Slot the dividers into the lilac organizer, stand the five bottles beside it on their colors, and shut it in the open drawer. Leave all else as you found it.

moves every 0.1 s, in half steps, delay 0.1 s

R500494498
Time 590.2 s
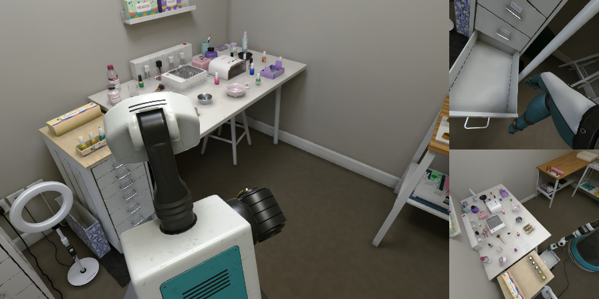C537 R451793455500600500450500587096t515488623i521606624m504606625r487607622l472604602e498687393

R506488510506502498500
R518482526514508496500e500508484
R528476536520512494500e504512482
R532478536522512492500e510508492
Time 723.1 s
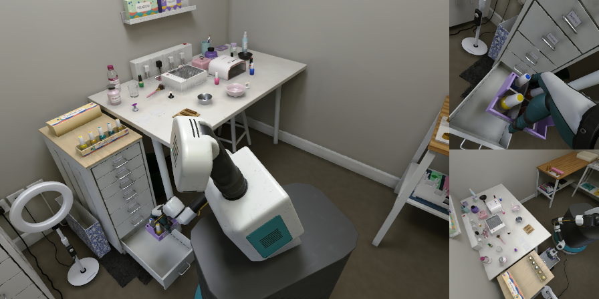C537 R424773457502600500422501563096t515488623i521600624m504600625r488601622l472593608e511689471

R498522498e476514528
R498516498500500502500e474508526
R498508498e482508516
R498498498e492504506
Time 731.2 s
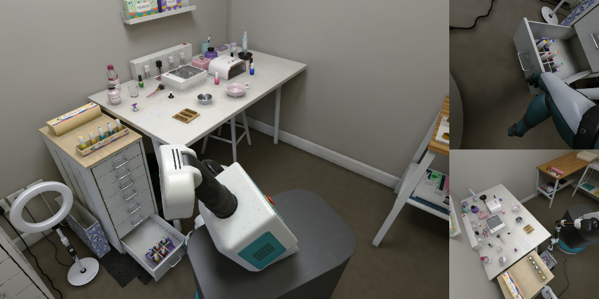C537 R463826457530595499405530501096t515484621i521610622m504610623r488611619l475604602e520708455

R430496536502542500500
R428496536502540500500
R428494536502538500500l494505496
R434494532500536502500r499502500l495506496
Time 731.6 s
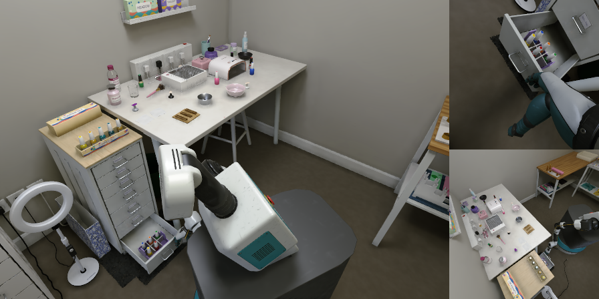C537 R450826463529595491409530528096t516484621i521610622m505610624r488610620l471606601e511711456

R442494530500532502500m498501499l497506495
R464496520500522500500l497506495
Rm497503498l498505495
Rm497504498r500499500l501503497
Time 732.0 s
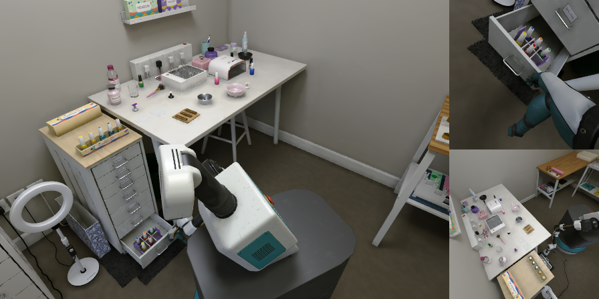C537 R440826467526596486415530544096t516484621i521610622m505607624r487612620l467610598e503713457

Rm497505498l501502499
Rm497506498l503501499
R500496502m497507498l503499500
R502496498l503497502 B500498500
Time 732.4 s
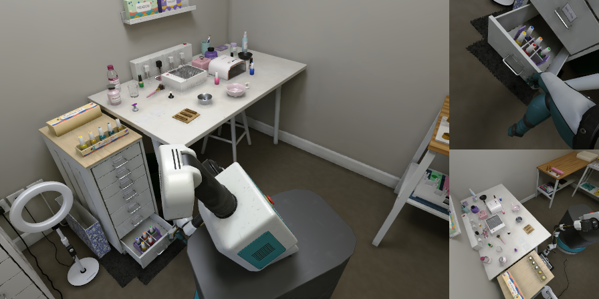C537 R440826468526596486415529544096t515484621i521610622m504608623r488611620l470611598e503714457

R504496494m498506498 B500496500
R506496490m498506498 B501493500
R508496488 B501491500
R510496484 B501490500
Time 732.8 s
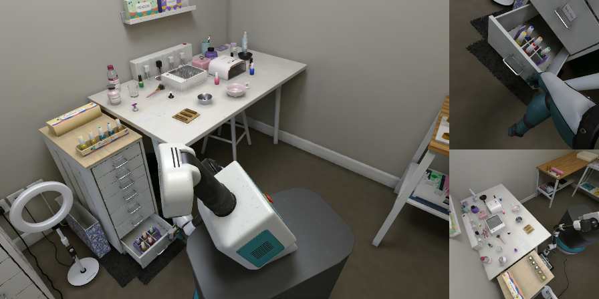C537 R440826468526596486415529544096t515484621i521610622m503610623r488611620l472608599e503714457

R512496480 B501488500
R514496476m499505499 B501487500
R514498474500500500500m499504499 B502486500
R516496474 B502485500
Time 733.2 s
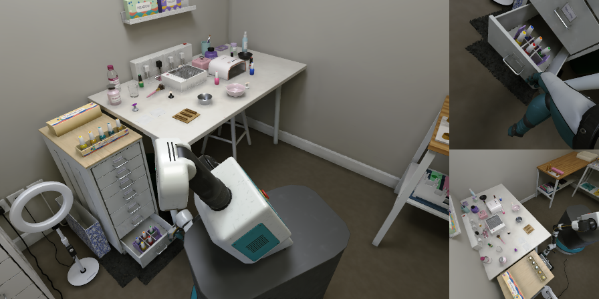C537 R440826468526596486415529544096t515484621i521610622m503612623r488611620l472608600e504714460

R516496472m500502499 B502484501
R516496472 B501484501
R516496470 B501484500
R516498472 B501485500
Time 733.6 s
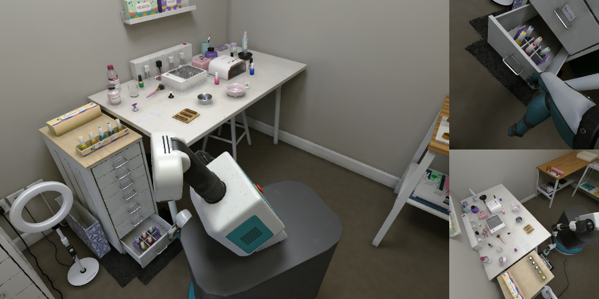C537 R440826468526596486415529545096t515484621i521610622m503611623r488611620l472608600e504714464

R516498474m500502498 B502485500
R514496474 B502486500
R512496476m500502499 B501488500
R510496480m500504499 B501490500
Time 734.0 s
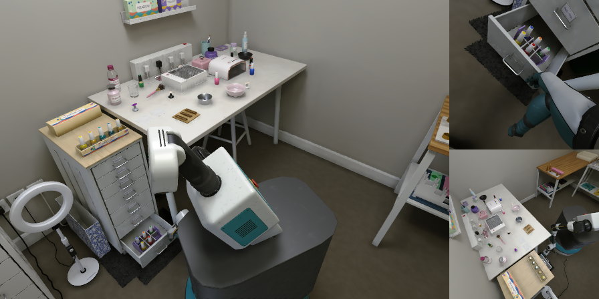C537 R440826468526596486415529545096t515484621i521610622m504609623r488611620l472608600e504715466

R508496484 B501491500
R506498486 B501493500
R504498490 B500495500
hold
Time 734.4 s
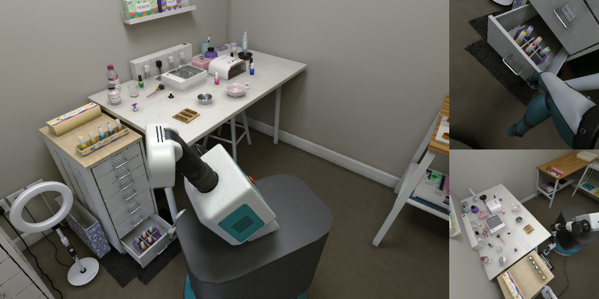C537 R440826468526596486415529545096t515484621i521610622m504610623r488611620l472608600e504715468

hold
hold
R486500504504510508500
R472504510510520514500
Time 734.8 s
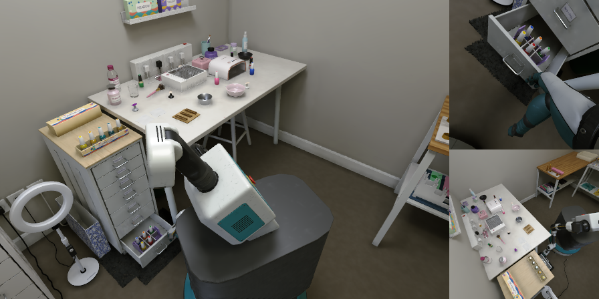C537 R440826468525596486415529545096t515484621i521610622m504611623r488611620l472608600e505715468

R452506520512526516500
R440506528512530516500
R432506534512532516500
R432504536512532516500m498506498
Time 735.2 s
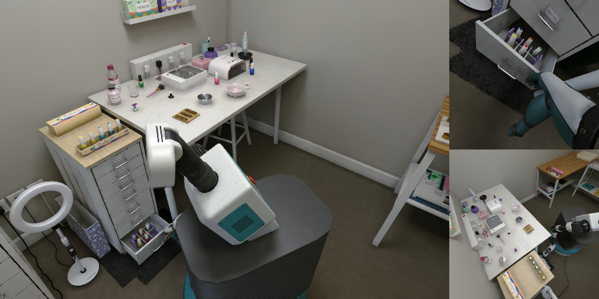C537 R430829472512599491423515562096t515484621i521610622m505608624r488611620l472608600e500719465

R432504538514526516500
R434506542516520514500m498507498
R436506544518514514500
R438506546516508514500m498509497
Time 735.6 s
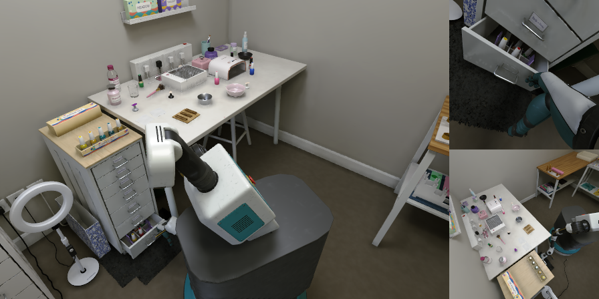C537 R416831479501600499434501575096t515484621i521610622m504607624r488611620l472608600e489723461

R438504548512504510500
R438500552510502508500m499510496
R446496546
R458494538m500511496
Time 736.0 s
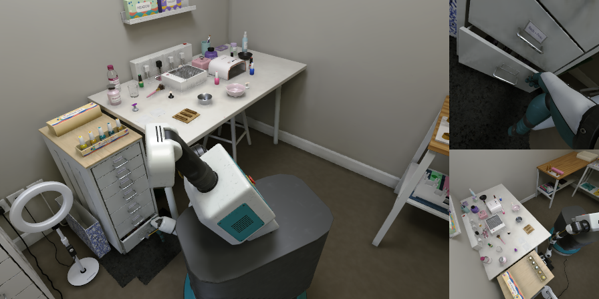C537 R404833489494600507437491577096t515484621i521610622m503608623r488611620l472608600e474725459

R468492528
R476492522m500510497
Rm501512497
Rm502515496
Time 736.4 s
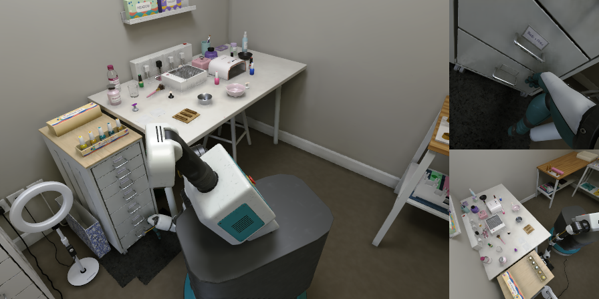C537 R400833492493599508437490577096t515484621i520607623m502604624r488611620l472608600e466725458

Ri501505499m502517496
Rm503519495
Ri501506498m503520495
R486494514i501507497m503520494
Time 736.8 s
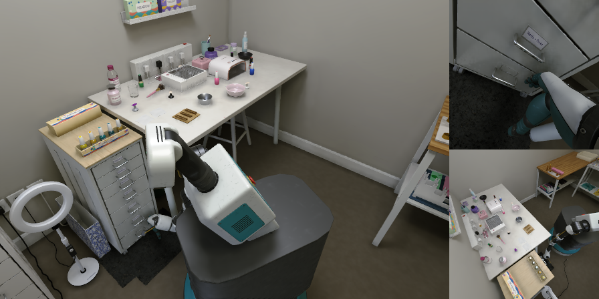C537 R400833492493599508438489578096t515484621i521606624m503605625r487611620l472608600e466725458

R480494518m503520493
R476492520i500508496m503521493
Ri500509496m504522492
Ri501511495m504525491
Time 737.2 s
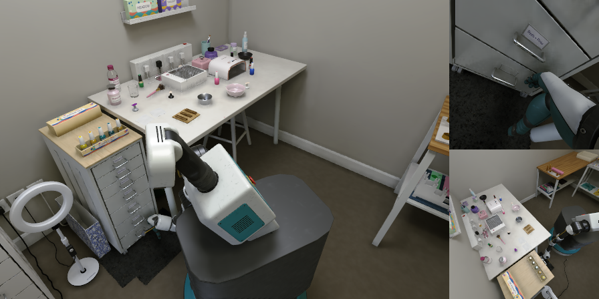C537 R399833493493599508438489578096t515484621i521604624m503603625r487611620l472608600e465725458

Ri501513495m505527490
Ri501514495m505528490
Ri501514494m506529489
R480486516i501515493m506529488
R490484504i501516492m506530487
R504476490m506530487
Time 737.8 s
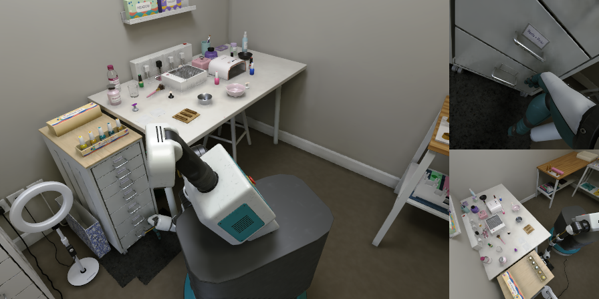C537 R400833493493599508438490578096t515484621i521605624m503606625r487611620l472608600e465725458

R516460476i501515491
R526450466i501511493
R538444456i500498500m503512493
R550438446i499493503m499497501
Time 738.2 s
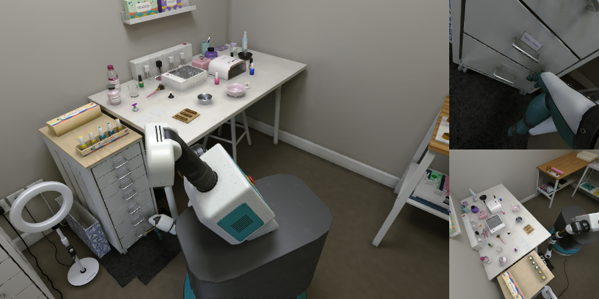C537 R403828488493599507438490578096t515484621i522618618m508631615r487611620l472608600e477724461

R550438448i499493503m496481509
R542446454i500498500m495479509
R528464470i500501499m497484506
R514482484
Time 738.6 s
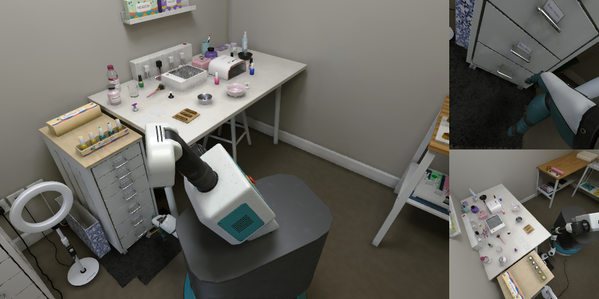C537 R412817478493600507437490577096t515484621i521607624m505618620r487611620l472608600e493721464

Rm500497501
hold
hold
hold
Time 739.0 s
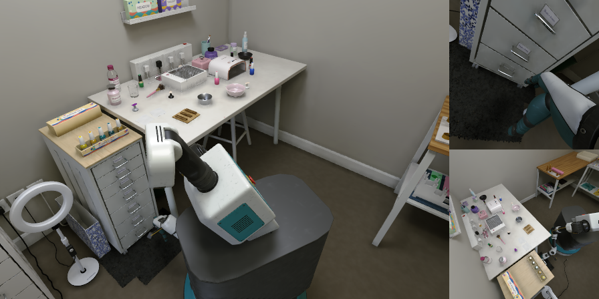C537 R414815476494600507437490577096t515484621i521606624m504611623r487611620l472608600e496720464

hold
R500496502
hold
hold
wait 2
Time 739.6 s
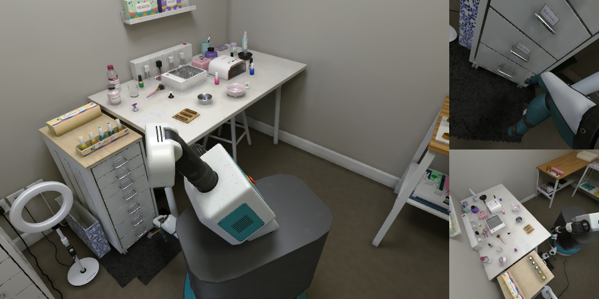C537 R414815477494600507437490577096t515484621i521606624m504611623r487611620l472608600e495720464

hold
hold
hold
hold
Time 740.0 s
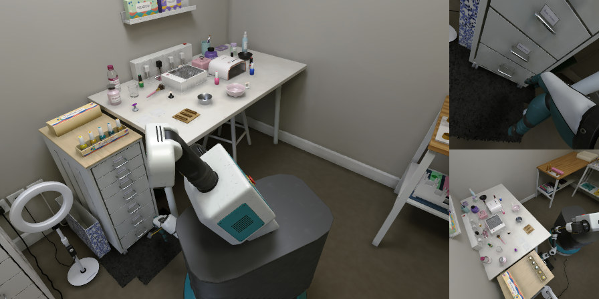C537 R414815477494600507437490577096t515484621i521606624m504611623r487611620l472608600e495720464

hold
hold
hold
hold
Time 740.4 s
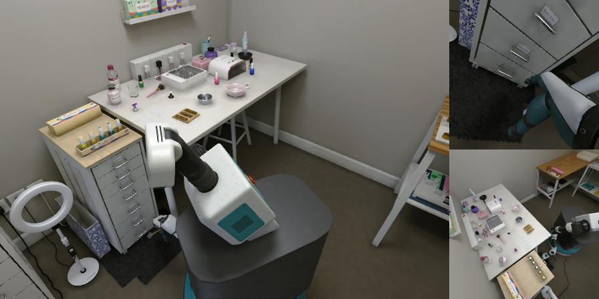C537 R414815477494600507437490577096t515484621i521606624m504611623r487611620l472608600e495720464

done
